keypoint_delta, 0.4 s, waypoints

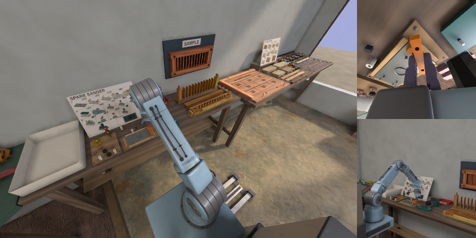R -219 640 600, -1 100 0, 100 1 -1, 12. Base. Camera 688, 0 70 72, 100 0 0

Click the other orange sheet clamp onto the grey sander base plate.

R399503414513501491485500508 B500500500
